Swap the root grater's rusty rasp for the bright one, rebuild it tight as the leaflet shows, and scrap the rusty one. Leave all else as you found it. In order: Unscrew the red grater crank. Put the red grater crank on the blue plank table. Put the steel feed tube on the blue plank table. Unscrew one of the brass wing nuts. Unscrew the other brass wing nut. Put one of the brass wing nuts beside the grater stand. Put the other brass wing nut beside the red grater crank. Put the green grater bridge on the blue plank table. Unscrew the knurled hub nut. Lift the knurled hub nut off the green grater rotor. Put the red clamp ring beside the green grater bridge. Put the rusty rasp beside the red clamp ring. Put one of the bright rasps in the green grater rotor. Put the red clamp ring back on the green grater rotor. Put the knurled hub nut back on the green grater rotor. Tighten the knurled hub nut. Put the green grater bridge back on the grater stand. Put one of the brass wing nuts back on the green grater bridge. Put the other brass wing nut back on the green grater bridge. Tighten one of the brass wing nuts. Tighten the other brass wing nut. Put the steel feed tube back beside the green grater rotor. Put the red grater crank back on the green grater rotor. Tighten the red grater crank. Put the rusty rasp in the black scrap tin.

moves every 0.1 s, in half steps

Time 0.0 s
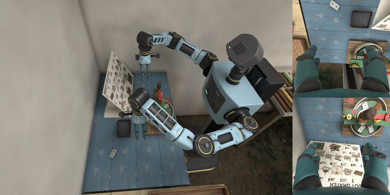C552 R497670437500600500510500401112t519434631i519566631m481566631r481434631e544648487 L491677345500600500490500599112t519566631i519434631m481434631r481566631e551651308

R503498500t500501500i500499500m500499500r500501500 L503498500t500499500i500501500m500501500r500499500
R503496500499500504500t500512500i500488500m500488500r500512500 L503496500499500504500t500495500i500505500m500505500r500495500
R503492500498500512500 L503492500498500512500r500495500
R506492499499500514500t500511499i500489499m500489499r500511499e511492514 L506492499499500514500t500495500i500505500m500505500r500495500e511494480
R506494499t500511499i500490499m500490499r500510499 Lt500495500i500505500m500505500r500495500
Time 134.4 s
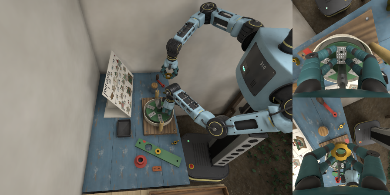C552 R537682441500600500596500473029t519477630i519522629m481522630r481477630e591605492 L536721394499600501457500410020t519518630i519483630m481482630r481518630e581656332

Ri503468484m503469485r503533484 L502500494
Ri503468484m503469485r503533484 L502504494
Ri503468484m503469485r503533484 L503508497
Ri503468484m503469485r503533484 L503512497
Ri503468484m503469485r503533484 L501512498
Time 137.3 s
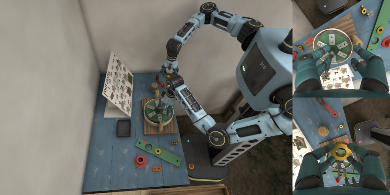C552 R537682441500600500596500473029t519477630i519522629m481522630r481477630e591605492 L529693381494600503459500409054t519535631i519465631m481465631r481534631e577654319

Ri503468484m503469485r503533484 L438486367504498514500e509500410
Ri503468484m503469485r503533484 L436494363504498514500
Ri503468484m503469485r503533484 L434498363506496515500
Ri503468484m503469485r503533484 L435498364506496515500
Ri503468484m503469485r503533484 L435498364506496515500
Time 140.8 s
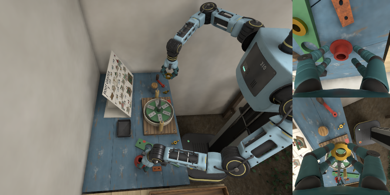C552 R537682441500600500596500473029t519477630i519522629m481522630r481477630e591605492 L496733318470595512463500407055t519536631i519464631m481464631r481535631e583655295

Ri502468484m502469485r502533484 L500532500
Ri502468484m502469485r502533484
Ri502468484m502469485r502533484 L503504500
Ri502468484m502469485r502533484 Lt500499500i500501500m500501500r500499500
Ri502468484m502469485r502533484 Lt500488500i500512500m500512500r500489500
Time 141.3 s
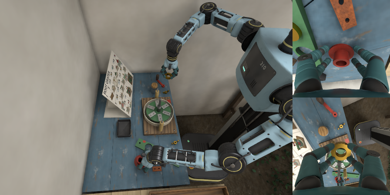C552 R537682441500600500596500473029t519477630i519522629m481522630r481477630e591605492 L496737318470595512463500407055t519536631i519464631m481464631r481535631e582655298

Ri502468484m502469485r502533484 Lt500491499i500514498m500514498r500486498
Ri502468484m502469485r502533484 Lt500496500i500504500m500504500r500496500
Ri502468484m502469485r502533484 Lt500497500i500504500m500499500
Ri502468484m502469485r502533484 Lt500489498i500515497m500517496r500483496
Ri502468484m502469485r502533484 Lt500477492i500533487m500536486r500464486
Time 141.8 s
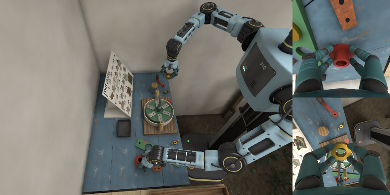C552 R537682441500600500596500473029t519477630i519522629m481522630r481477630e591605492 L496737318470595512463500407030t519524630i519477630m481473631r481528631e582655298

Ri502468484m502469485r502533484 Lt500471485i500542474m500547473r500453473
Ri502468484m502469485r502533484 Lt500508503i500488504m500502501r500497501
Ri502468484m502469485r502533484 Lt500516507m500502501
Ri502468484m502469485r502533484 Lt500515506r500496501
Ri502468484m502469485r502533484 Lt500506502i500489503m500505500r500494500
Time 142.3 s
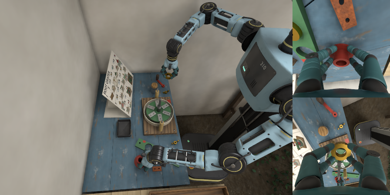C552 R537682441500600500596500473029t519477630i519522629m481522630r481477630e591605492 L496737318470595512463500407026t519523631i519480630m481472632r481528632e582655298

Ri502468484m502469485r502533484 Lm500506499r500493499
Ri502468484m502469485r502533484
Ri502468484m502469485r502533484 Lm500507498r500492498
Ri502468484m502469485r502533484 L503482500m500508498
Ri502468484m502469485r502533484 L503454500r500491498
Ri502468484m502469485r502533484 L501424498m500509498
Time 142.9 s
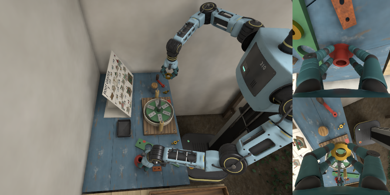C552 R537682441500600500596500473029t519477630i519522629m481522630r481477630e591605492 L496735318470595512463500407032t519524631i519476631m481473632r481527632e583655296

Ri502468484m502469485r502533484 L504406498r500490497
Ri502468484m502469485r502533484 L506398499m500510498r500489497
Ri502468484m502469485r502533484 L504396501m500511498
Ri502468484m502469485r502533484 L503394503m500511497r500489497
Ri502468484m502469485r502533484 L502392504m500512497r500488497
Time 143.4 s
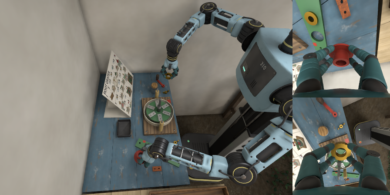C552 R537682441500600500596500473029t519477630i519522629m481522630r481477630e591605492 L497714318470595512463500407032t519524631i519476631m481472632r481527632e586652287

Ri502468484m502469485r502533484 L504388508m500513497
Ri502468484m502469485r502533484 L505386509r500487496e489482486
Ri502468484m502469485r502533484 L507384514m500514496e485482490
Ri502468484m502469485r502533484 L509382518r500486496e481480495
Ri502468484m502469485r502533484 L510378526500502500500m500515496
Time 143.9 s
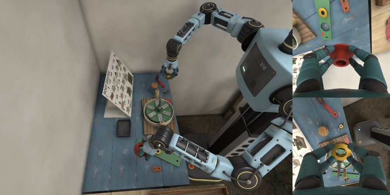C552 R537682441500600500596500473029t519477630i519522629m481522630r481477630e591605492 L497690320470595512463500407032t519524631i519476631m481473632r481527631e584648283

Ri502468484m502469485r502533484 L515378533m500516496r500485496
Ri502468484m502469485r502533484 L521382550500504500500
Ri502468484m502469485r502533484 L528392570m500517495
Ri502468484m502469485r502533484 L538418598501506498500r500484496
Ri502468484m502469485r502533484 L547452623501508498500m500518495
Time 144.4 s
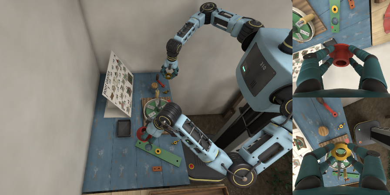C552 R537682441500600500596500473029t519477630i519522629m481522630r481477630e591605492 L502667332470594512461499408032t519524631i519476631m481473632r481527631e577644286

Ri502468484m502469485r502533484 L554478640501508498500r500483496
Ri502468484m502469485r502533484 L556492646500508500500m500518494r500482495
Ri502468484m502469485r502533484 L558496648500510500500m500519494
Ri502468484m502469485r502533484 L559498646502510501500r500481495
Ri502468484m502469485r502533484 L559500643503510500500m500520494
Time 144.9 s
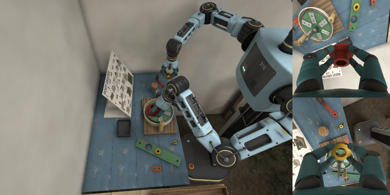C552 R537682441500600500596500473029t519477630i519522629m481522630r481477630e591605492 L513664364471595514455499411032t519524631i519476631m481473631r481527631e572646302

Ri502468484m502469485r502533484 L557502642503508500500r500480494e487506598
Ri502468484m502469485r502533484 L552514633503508500500e495506594
Ri502468484m502469485r502533484 L549536620502508501500m500521494r500479494
Ri502468484m502469485r502533484 L539560594
Ri502468484m502469485r502533484 L530584568502504501500m500522493r500478493
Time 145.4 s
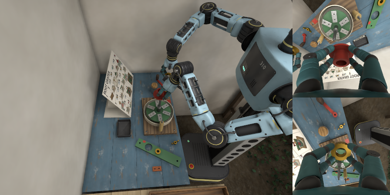C552 R537682441500600500596500473029t519477630i519522629m481522630r481477630e591605492 L524670392471595515451499413032t519524631i519476631m481474631r481527632e571648320

Ri502468484m502469485r502533484 L518596538
Ri502468484m502469485r502533484 L510602516503502500500r500477493
Ri502468484m502469485r502533484 L506604502m500523493
Ri502468484m502469485r502533484 L504604495
Ri502468484m502469485r502533484 L502602494m500524492r500476492
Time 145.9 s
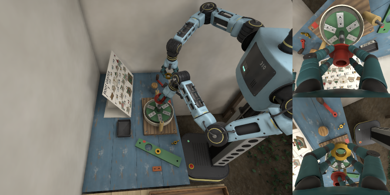C552 R537682441500600500596500473029t519477630i519522629m481522630r481477630e591605492 L526691398472595516450500414032t519524631i519476631m481474631r481527632e577653322

Ri502468484m502469485r502533484 L502596494
Ri502468484m502469485r502533484 L502572494r500475492
Ri502468484m502469485r502533484 L502540494m500525492
Ri502468484m502469485r502533484 Lr500474491
Ri502468484m502469485r502533484
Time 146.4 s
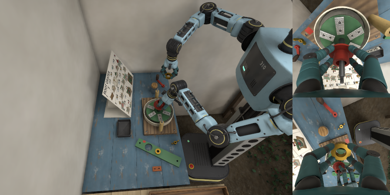C552 R537682441500600500596500473029t519477630i519522629m481522630r481477630e591605492 L526705398472595516450500414032t519524631i519476631m481474631r481527631e580656322

Ri502468484m502469485r502533484 Lm500526491
Ri502468484m502469485r502533484 Lr500473491
Ri502468484m502469485r502533484 Lm500527491
Ri502468484m502469485r502533484 Lr500472490
Ri502468484m502469485r502533484 L501498496
Ri502468484m502469485r502533484 Lm500528490
Ri502468484m502469485r502533484 Lr500471490
Ri502468484m502469485r502533484 L503498497r500471489
Ri502468484m502469485r502533484 Lm500529489
Ri502468484m502469485r502533484 Lr500470489
Ri502468484m502469485r502533484 Lm500530489
Ri502468484m502469485r502533484 L505498497500502500500r500470488
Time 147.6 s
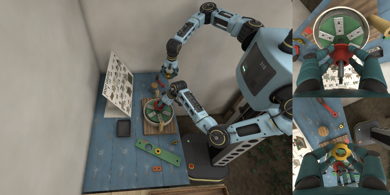C552 R537682441500600500596500473029t519477630i519522629m481522630r481477630e591605492 L526705397472595517450500414032t519524631i519476631m481474631r481526632e580656321

Ri502468484m502469485r502533484 L505500497m500531488
Ri502468484m502469485r502533484 L505504497r500469488
Ri502468484m502469485r502533484 L503508497
Ri502468484m502469485r502533484 L503510497r500468487
Ri502468484m502469485r502533484 L503510497m500532487
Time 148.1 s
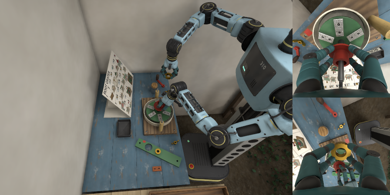C552 R537682441500600500596500473029t519477630i519522629m481522630r481477630e591605492 L526707397472595517449500414032t519524631i519476631m481474631r481526631e580656321

Ri502468484m502469485r502533484 L504510498
Ri502468484m502469485r502533484 L501510498m500533487
Ri502469484m502469485r502533484 L501512498r500467486
Ri502469484m502469485r502533484 L501512498m500533486
Ri502468484m502469485r502533484 L503512497m500534486
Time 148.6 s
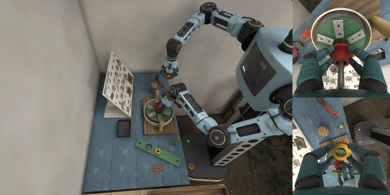C552 R537682441500600500596500473029t519477630i519522629m481522630r481477630e591605492 L526710397472595517449500414032t519524631i519476631m481474631r481526631e581657322

Ri502468484m502469485r502533484 L504510498r500466486
Ri502468484m502469485r502533484 L503510497r500466485
Ri502469484m502469485r502533484 L503512497m500535485
Ri502469484m502469485r502533484 L503512497
Ri502468484m502469485r502533484 L504512498r500465485
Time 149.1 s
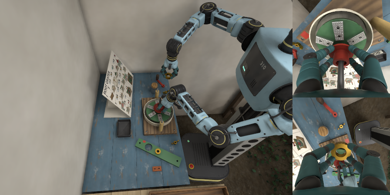C552 R537682441500600500596500473029t519477630i519522629m481522630r481477630e591605492 L526713397472595517449500414032t519524631i519476631m481474631r481526631e581657322

Ri502468484m502469485r502533484 L504510498r500465484
Ri502468484m502469485r502533484 L504512498m500536484
Ri502469484m502469485r502533484 L503512497r500464484
Ri502469484m502469485r502533484 L503512497
Ri502468484m502469485r502533484 L501510498m500537483r500464483
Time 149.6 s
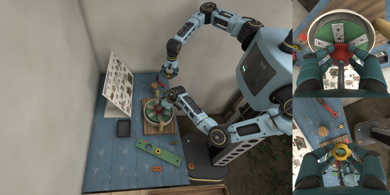C552 R537682441500600500596500473029t519477630i519522629m481522630r481477630e591605492 L526716397472595517449500414032t519524631i519476631m481474631r481526631e582657322

Ri502468484m502469485r502533484 L501510498
Ri502468484m502469485r502533484 L503512497r500463483
Ri502469484m502469485r502533484 L503510497m500538483
Ri502469484m502469485r502533484 L503506497m500538482r500463482
Ri502468484m502469485r502533484
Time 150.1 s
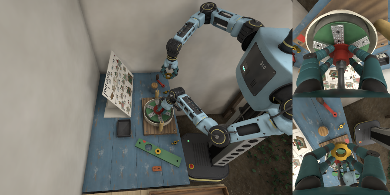C552 R537682441500600500596500473029t519477630i519522629m481522630r481477630e591605492 L526719397472595517449500414032t519524631i519476631m481474631r481526631e582658323

Ri502468484m502469485r502533484 Lr500462482
Ri502469484m502469485r502533484 Lm500539482
Ri502469484m502469485r502533484 Lm500539481
R501490496i502468484m502469485r502533484 Lt500507500i500493500m500533485r500468485
R499466489500496500500i502468484m502469485r502533484 Lt500508500i500492500m500531486r500469486
R493440474500492500500i502469484m502469485r502533484 L507496495t500505499i500495500m500532485
R483430442500480500500i502469484m502469485r502533484 L528486482502500504500t500501500
R471440409500468500500i502469484m502469485r502533484 L551478469507500514500t500499500i500501500m500519494r500482494
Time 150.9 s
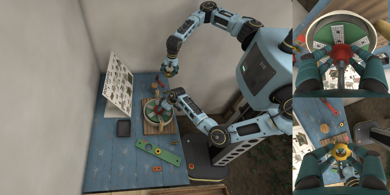C552 R536675438500600500597500477029t519477630i519522629m481522630r481477630e589603490 L527718396472594517449500414044t519531631i519470631m481474631r481526631e583658321

R461460380500458500500i502468484m502469485r502533484 L568482460524500543500t500493499i500511498m500515496r500484496
R458480362502452501500i502468484m502469485r502533484e408492401 L576492461541500570500t500485496i500523494m500524492r500475492
R459502358502450501500i502469484m502469485r502533484 L566502473549502582500t500478493i500532488m500527488r500473488
R459524371500454503500i502469484m502469485r502533484 L546512491546504574500t500503501i500494501m500486503r500514503
R463554397499462502500i502469484m502469485r502533484 L521522506529504547500i500484505
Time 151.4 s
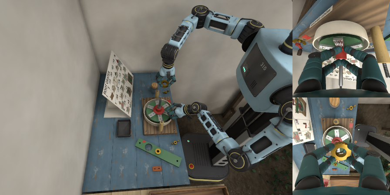C552 R526671410500600501599499511029t519477630i519522629m481522630r481477630e571603471 L538716390436567537449500414004t519514627i519493625m481493625r481507626e602666300

R470580426499472502500i502469484m502469485r502533484 L501528514t500510504i500483506m500484505r500516505
R483596458499482502500i502469484m502469485r502533484 L494526513504502508500m500493502r500507502
R492602481i502469484m502469485r502533484 L494522508
R501602493i502469484m502469485r502533484e497546475
R504602498i502469484m502469485r502533484e501546477
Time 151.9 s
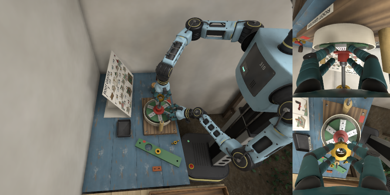C552 R522691400501600501597499525029t519477630i519522629m481522630r481477630e565613458 L537721392430558542448499415031t519524631i519477631m481476631r481524631e606668302

R504598501i502469484m502469485r502533484e504546480
R503588503i502469484m502469485r502533484e504546480
R502558504i502469484m502469485r502533484e503530487
R502528504i502469484m502469485r502533484 Li500499501
Ri501469484m502469485r502533484
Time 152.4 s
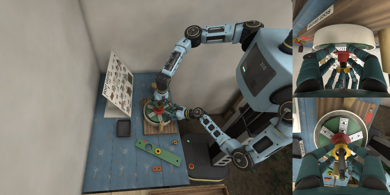C552 R522707400500600501597499525029t519477630i519522629m481522630r481477630e566620454 L538721392430558542448499415031t519524631i519476631m481476631r481524631e606668302

Ri501469484m502469485r502533484
Ri501469484m502469485r501533484
Ri501469484m501469485r501533484
Ri501469484m501469485r501533484
R502498501i501469484m501469485r501533484
Ri501469484m501469485r501533484
Ri501469484m501469485r501533484 Li500499500
R502498501i501469484m501469485r501533484 Lt499500500
Ri501469484m501469485r501533484
Ri501469484m501469485r501533484
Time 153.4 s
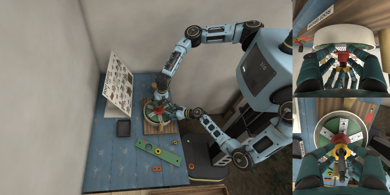C552 R522707400500600501597500524029t519477630i519522629m481522630r481477630e566620454 L538721392430558542448500415031t518524631i519476631m481476631r481524631e606668302

Ri501469484m501469485r501533484 Lt501500500
R504498498i501469484m501469485r501533484 Lt501500500
R504500495497498500500i501469484m501469485r501533484
R504502495i501469484m501469485r501533484
R503504497i501469484m501469485r501533484
R504506498i501469484m501469485r501533484
R503508500i501469484m501469485r501533484
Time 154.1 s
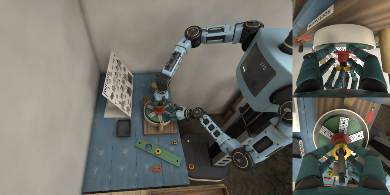C552 R522708400500600499597500525029t519477630i519522629m481522630r481477630e566621454 L538721392430558542448500415031t519524631i519476631m481476631r481524631e606668302

R503510500i501469484m501469485r501533484
R503510500i501469484m501469485r501533484
R503508500i501469484m501469485r501533484
Ri501469484m501469485r501533484
Ri501469485m501469485r501533485
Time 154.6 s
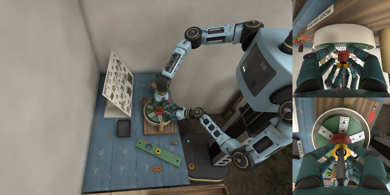C552 R522710400500600499597501525029t519477630i519522629m481522630r481477630e566622454 L538721392430558542448500415031t519524631i519476631m481476631r481524631e606668302

Ri501469484m501469485r501533484
Ri501469484m501469485r501533484
Ri501469484m501469485r501533484
R503500500500522500500t500515495i501473488m501474488r501528488
R503500500500556500500t500512497i501476491m501477491r501525491 Lt500501500
R503500500500592500500t500510497i501479492m501480492r501522492
R502500501500618500500t499509498i501481493m501482494r501520493e501504498
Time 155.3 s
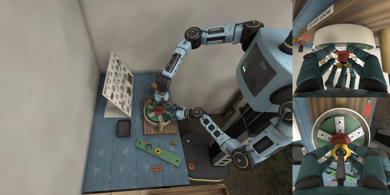C552 R522710400499600499600501499030t519476630i519523629m481522630r481476630e566623454 L538721392430558542448500415031t519524631i519476631m481476631r481524631e606668302

R502500501500630497500t499508498i501482493m501483494r501519493
R502500501500636497500i501483494m502484495r502518494
R503500500498638499500t500508498i502484494m502485495r502518494e503508500
R502500501500638500500t500507498i502485494m502485495r502517494
R502500501500638500500i502485495m502485495r502517495
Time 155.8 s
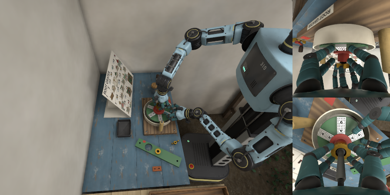C552 R522710399499600500553501415031t519476630i519523629m481522630r481476630e567624454 L538721392430558542448500415032t519524631i519476631m481476631r481524631e606668302

R502500501498638499500i502485495m502486495r502516495e501512496
R503500500498638499500t499507499i502485495m502486495r502517495 Lt500500501
R504500501498638499500i502485495m502486496r502516495
R504500501498638499500i502485495m502486495r502516495e503508500
R502502501498638499500i502485495m502486495r502516495 Lt500499500
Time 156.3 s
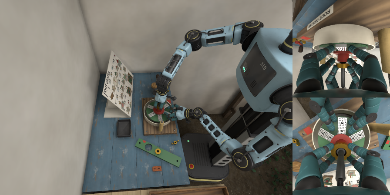C552 R522710400499600501454500411031t518476630i519523629m481523630r481476630e568626454 L538721392430558542448499415032t518524632i519476631m481476631r481524631e606668302

R502502501498638499500i502486495m502486495r502516495
R503500500500638500500i501486495m502486496r502516495
R504500501500638500500i501486495m501486496r501516495e504514498 Li500501500
R503500500500638500500i501486495m501486496r501516495
R504500501499638502500i501486495m501486496r501516495e504510501
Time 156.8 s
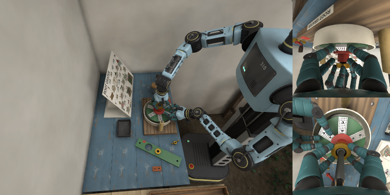C552 R522711400500600501400500495031t518476630i519523629m481523630r481476630e569629454 L538721392430558542448499415031t518524632i519476631m481476631r481524631e606668302

R503500500499638502500i501486495m501486496r501516495 Lt501500499
R503502500499638502500i501486495m501486496r501516495
R503502500498638499500i501486495m501486496r501516495e506512499
R503500500498638499500i501486495m501486496r501516495 Li500499500
R503500500500638500500i501486496m501486496r501516495
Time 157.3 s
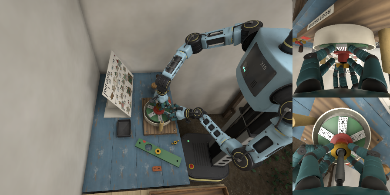C552 R522711400500600500445500583031t518476630i519523629m481523630r481476630e570631454 L538721392430558542448499415031t519524631i519477631m481476631r481524631e606668302

R503500500500632500500i501486496m501486496r501516495
R503500500500622500500t500506498i501486496m501487496r501515495e505514497
R503502500500596500500t500503499i501493498m501494498r501507498
R503502500500562500500t500499500i500501500m500501500r500499500
R503502500500510500500t500498500i500502500m500502500r500498500 Lt499500501
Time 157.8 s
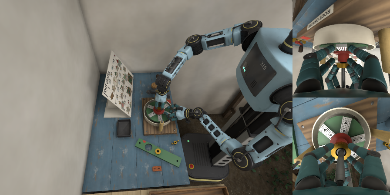C552 R522711400500600500524500597032t519475630i519524629m481523630r481475630e572634454 L538721392430558542448499415031t519524631i519477631m481476631r481524631e606668302

R503500500500456500500t500496500i500504500m500504500r500496500
R501500498500410500500r500497500e493488496
R501498498500382500500 Li500499500
R500498500500368500500
R502498501502362501500m500501500e491484498
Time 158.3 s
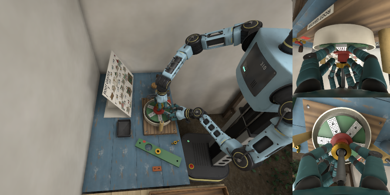C552 R522711400500600500464500593040t519471630i519528629m481527630r481471630e570632454 L538721392430558542448500415031t518524632i519476631m481476631r481524631e606668302

R502500501500360500500t500499501i500501501m500502501r500499501
R502498501500360500500i500502501m500502501
R503498500500360500500t500499501m500502501r500499501e493486496 Lt501500499
R503498500499360502500i500502501r500499500
R501498498499362502500
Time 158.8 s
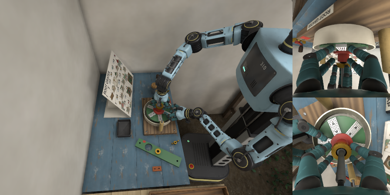C552 R522711400500600500401500515043t519470631i519529631m481530631r481470631e569629454 L537721392430558542448500415031t519523631i519476631m481476631r481524631e606668302

R503500500500362500500m500501500e493488496
R501498498502362501500 Lt500501500
R502498501502360501500
R503498500500360500500
R502500501500360500500e494488495 Lt500500501i500499501
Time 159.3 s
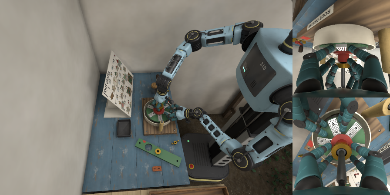C552 R522711400499600500437500422045t519470631i519531631m481530631r481470631e568627454 L538721392430558542448500415032t519524631i519476631m481476631r481524631e606668302

R503500500500362500500
R503500500502362501500 Lt500498500i500505499m500505499r500495499
R501498498502362501500 Lt500493498i500511497m500511497r500490497
R500498500502360501500e495488496 Li500510497m500510498r500490498
R500498500502360501500 Lt500497499i500504499m500504499r500496499
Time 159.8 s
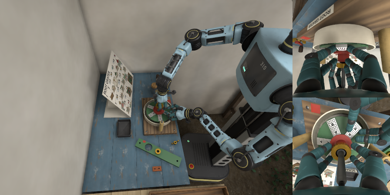C552 R522711400499600500535500407045t519470631i519531631m481530631r481470631e567625454 L538721392430558542448499415023t519520630i519481630m481484629r481516629e606668302

R503498500500360500500 Lt500501501i500498501m500495502r500504502
R503498500500360500500
R503498500500362500500t500502500i500499500m500499500r500501500e495494493
R502500501502368501500t500505500i500489500m500490500r500510500
R501500498502376501500t500505500
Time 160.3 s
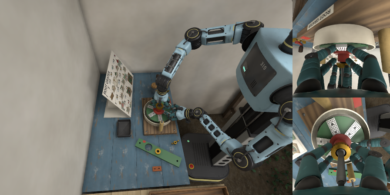C552 R522711400500600499599500483040t519472631i519528631m481528631r481472631e566623453 L538721392430558542448499415025t519521631i519480631m481480631r481520631e606668302

R503500500502406501500t500506500i500495500m500495500r500505500
R503498500500446500500t500501500m500499500r500501500 Li500501500m500501500
Rt500506498i500491497m500492497r500509497
Rt500510496i500483494m500485495r500516495
Rt500509497i500485495m500486496
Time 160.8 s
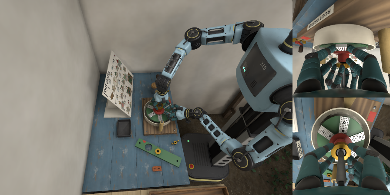C552 R522711400500600500597500525031t519476630i519523631m481523630r481476631e566623453 L538721392430558542448499415025t519521631i519480631m481480631r481520631e606668302

Rr500514496 Lr500499500
R502498501500522500500
R502498501500556500500e498498499
R502498501500592500500
R503498500500618500500t499509498i500485496m500486496r500515496
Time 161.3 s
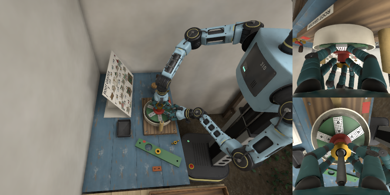C552 R522711400500600499599500490031t519476630i519523631m481523630r481476631e566623453 L538721392430558542448499415025t518521631i519480631m481480631r481519631e606668302

R503498500500630500500t499510498i500483495m500484495r500517495
R503498500500636500500t500511497i500481494m500482494r500519494e501504498
R502498501500638500500t500512496i500481493
R502498501500638500500
R502498501500638500500m500482494 Lt500499500
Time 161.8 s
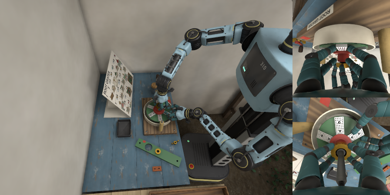C552 R522711400499600500543500410030t519477630i519522631m481523630r481477631e567624454 L538721392430558542448499415025t518522631i519480631m481480631r481519631e606668302

R502498501500638500500e501508498
R503498500498638499500
R503498500498638499500
R504498501498638499500e501510496
R503498503501638498500
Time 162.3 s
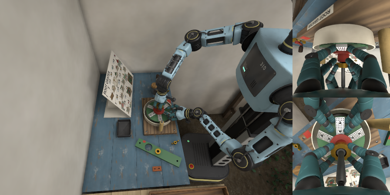C552 R522711400499600500445500417030t519477630i519522631m481523630r481477631e568627454 L538721392430558542448499415025t518521631i519480631m481480631r481519631e606668302

R504498501501638498500
R503498500500638500500
R504498501498638499500e503510500
R504498501498638499500
R504498501498638499500
